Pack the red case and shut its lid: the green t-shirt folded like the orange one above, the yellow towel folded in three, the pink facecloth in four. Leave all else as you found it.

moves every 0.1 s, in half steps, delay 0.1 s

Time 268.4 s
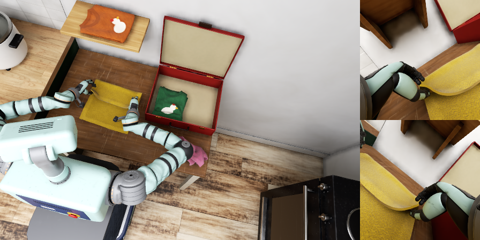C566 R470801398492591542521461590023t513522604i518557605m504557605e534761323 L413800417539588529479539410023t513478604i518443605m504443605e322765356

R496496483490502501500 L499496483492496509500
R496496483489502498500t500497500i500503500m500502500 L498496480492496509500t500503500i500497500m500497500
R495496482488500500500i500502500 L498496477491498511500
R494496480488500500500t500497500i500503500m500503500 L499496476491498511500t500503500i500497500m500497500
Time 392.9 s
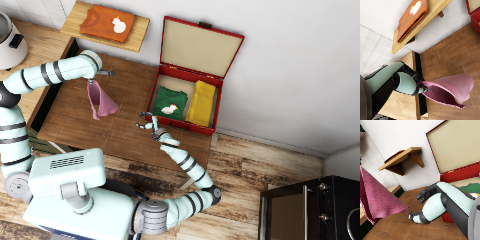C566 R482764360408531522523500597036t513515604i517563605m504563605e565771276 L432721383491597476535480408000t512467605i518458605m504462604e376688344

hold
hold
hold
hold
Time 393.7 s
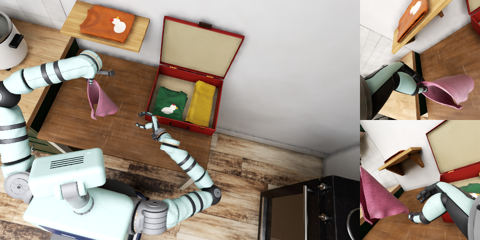C566 R482764360408531522523500597036t513515604i517563605m504563605e565771276 L432721383491597476535480408000t512467605i518458605m504462604e376688344

Re525442513
R498496499e528422515
Re523420517
Re516426515
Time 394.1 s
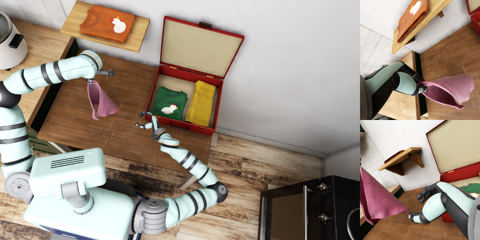C566 R482764361408531523524500597036t513515604i517563605m504563605e571757278 L432721383491597476535480409000t512467605i518458605m504462604e376688344

Re509434515
Re504452512
hold
hold
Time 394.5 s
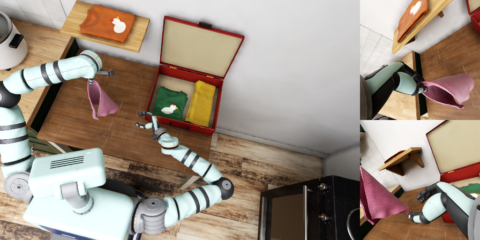C566 R482764360408531522524500597036t513515604i517563605m504563605e572747280 L432721383491597476535480408000t512467605i518458605m504462604e376688344

hold
hold
R479500492501502503500t500501500i500499500
R462502485501504506500t500506500i500496500m500498500
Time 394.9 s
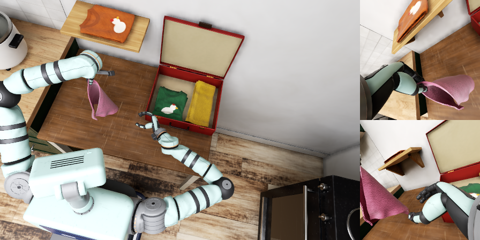C566 R481764360408531523524500597036t513515604i517563605m504563605e572747280 L432721383491597476535480408000t512467605i518458605m504462604e376688344

R455504485501506506500t500502500i500499500 L497496498
R455504485501504506500t500505500i500496500
R456504487503504507500t501512498i500492498m500495499
R455504488503506507500t500501500i500499500m500499500e466566516
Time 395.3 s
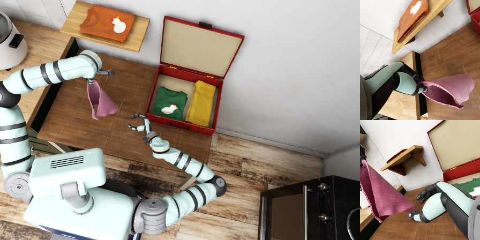C566 R472765358407527526527500596030t513519604i517560605m504561605e568758284 L432721383491597476535480408000t512467605i518458605m504462604e376688344

R454502490501506506500e462566516
R456502491501504506500i500503501m500500501e456566513
R456504491502504504500
R455506493502504504500t500500501i500499500m500498500
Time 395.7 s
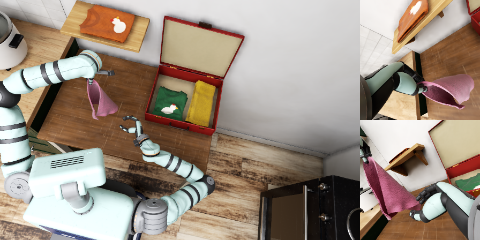C566 R461767356407522530531500595027t513519604i517559605m504560606e557776287 L432721383491597476535480408000t512467605i518458605m504462604e376688344

R456504495502504504500t500504499i500497499
R456504495501506503500t500502500i500499500
R456504495501506503500t500504499i500497499m500498499
R454504497501504503500t500500501i500500501m500498500e441548503
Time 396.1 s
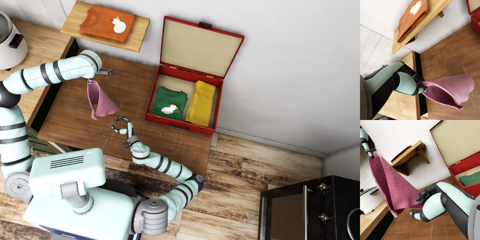C566 R451768355408519534535500594023t513522604i517557605m504558605e546786290 L432721383491597476535480408000t512467605i518458605m504462604e376688344

R456506498502504504500t500503500i500498500m500498500e440546502
R459504498502504504500t501511497i500494498m500496499e449532506
R475502498t500499500i501500500m499500500e469516504
R491498499m500501500
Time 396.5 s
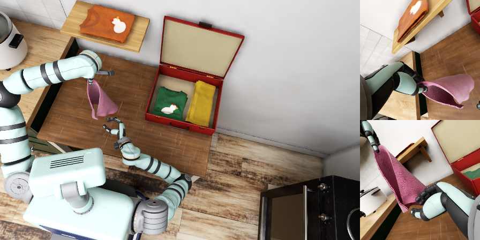C566 R443769356409517537537500593014t513527603i517553604m504555605e537793291 L432721383491597476535480409000t512467605i518458605m504462604e376688344

hold
hold
hold
hold
hold
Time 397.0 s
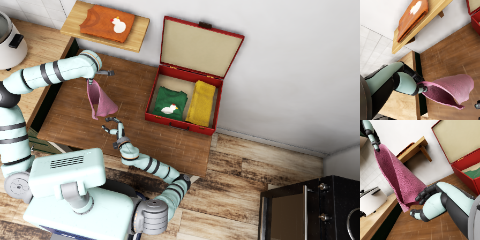C566 R443769356408517537537500593022t513522604i518557605m504557605e535793291 L432721383491597476535480408000t512467605i518458605m504462604e376688344

hold
hold
R494498501500498500500t500502500i499499500
R490498505500494500500t500507499i499496499m500498500
R489500507501492503500t500502500i500499500m500499500
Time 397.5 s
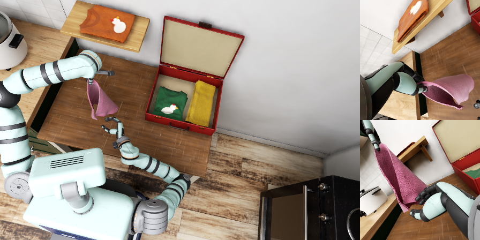C566 R442770356408517535535500594020t513524604i518556605m504557605e535793292 L432721383491597476535480408000t512467605i518458605m504462604e376688344

R489500507501492503500t501509497i500494498m500497499
R486498508500492500500t500499500i500500501m500499500
R485498505500494500500t500504500i500498500m500499500
R483498504502496501500t501510497i500494498m500497499
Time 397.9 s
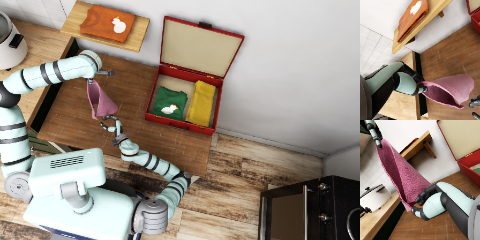C566 R439770358406516530530500595014t513527603i518553605m504555605e535791294 L432721383491597476535480408000t512467605i518458605m504462604e376688344

R483496504502496501500t500499500i500499499m500499500
R483496504t501507497i500493498m500496499
R482498503t499492502i500504502m500500501e489496514
R482498503t499494502
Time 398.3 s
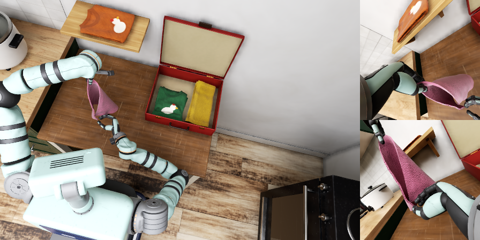C566 R435770359405515528528500596005t514532602i518548603m504552604e533791296 L432721383491597476535480408000t512467605i518458605m504462604e376688344

R482498503
R480496502
R480496502
hold
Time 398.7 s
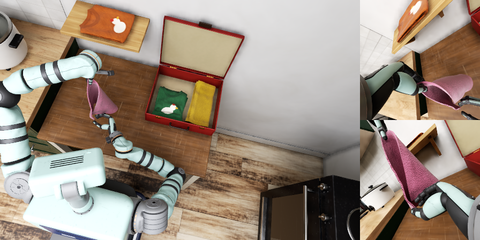C566 R431770360405515528528500596014t512526604i518553605m504553605e529791298 L432721383491597476535480409000t512467605i518458605m504462604e376688344

R498498499
hold
hold
R499496497
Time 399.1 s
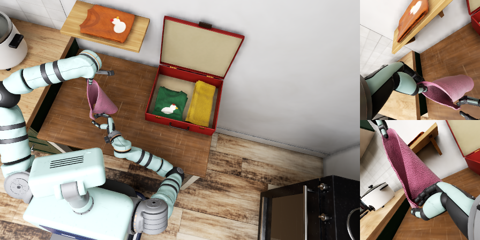C566 R430770361405515528528500596015t512526604i518553605m504553605e527792299 L432721383491597476535480408000t512467605i518458605m504462604e376688344

hold
hold
hold
hold
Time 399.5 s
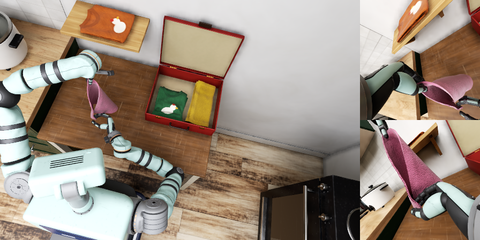C566 R430770361405515528528500596015t512526604i518553605m504553605e527792299 L432721383491597476535480409000t512467605i518458605m504462604e376688344

hold
hold
R496496500
R489496502
R486496503
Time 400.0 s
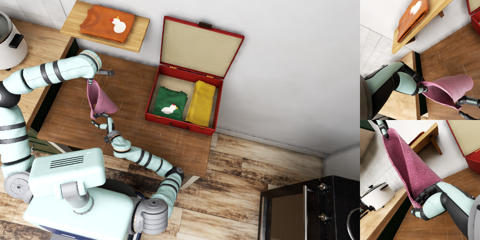C566 R429770361405515528528500596015t512526604i518553605m504553605e527792299 L432721383491597476535480408000t512467605i518458605m504462604e376688344

R489496502499500502500
hold
R498496499
Rt500503500i500497500m500498500
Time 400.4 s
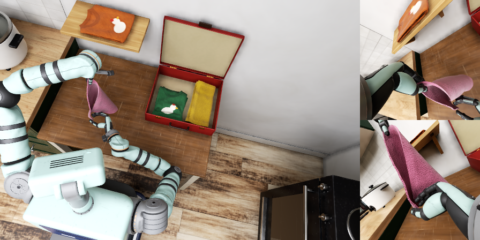C566 R427770362405515528528501596015t512526604i518553605m504553605e524792300 L432721383491597476535480408000t512467605i518458605m504462604e376688344

Rt500505500i500495500m500495500
Ri500495500
Rt500505500i500494500m500495500
Rt500504500i500494500m500495500
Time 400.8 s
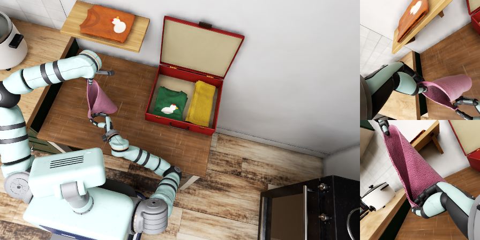C566 R427770362405515528528501596005t513530604i518548606m504548605e524792300 L432721383491597476535480408000t512467605i518458605m504462604e376688344

Rt500504500i500494500m500495500
Rt500505500i500493499m500495500
Rt500506500i500493498m500495500
Ri500493498m500494500
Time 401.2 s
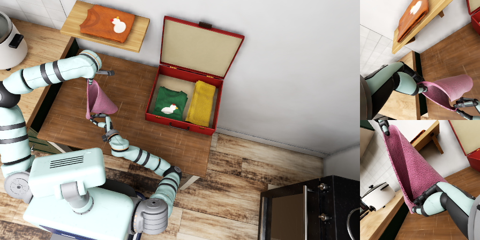C566 R427770362405515528528501596001t512531606i518545606m504544606e524792300 L432721383491597476535480408000t512467605i518458605m504462604e376688344

Rt500505498i499495498m500498499
Rt502518494i498487495m500494497
Rt503530487i497480491m501490494
Rt505537481i496476487m501488493
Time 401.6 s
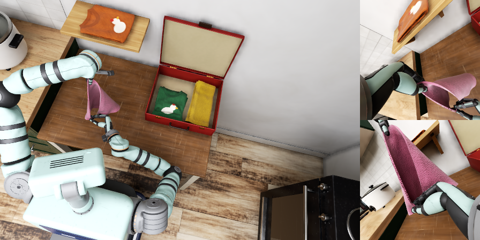C566 R427770362405515528528501596000t512530606i519542606m503542606e524792300 L432721383491597476535480409000t512467605i518458605m504462604e376688344

hold
hold
hold
hold
